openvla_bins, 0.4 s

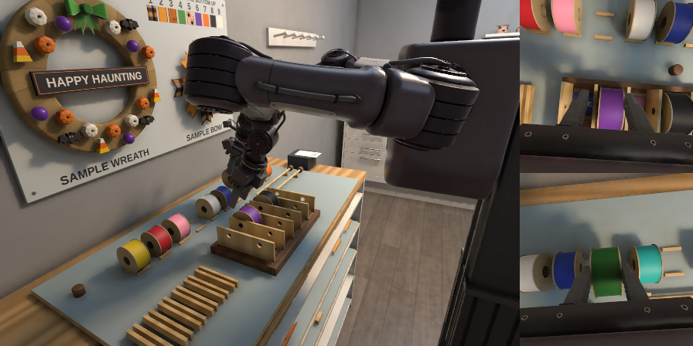R -100 -17 1092, -33 78 53, 50 -34 80, 40. L -62 76 840, -34 78 53, 50 -33 80, 48. Base. Camera 527, -3 -93 -37

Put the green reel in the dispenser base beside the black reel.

160 97 79 128 128 128 71 54 131 132 128 128 128 139 128 128 128
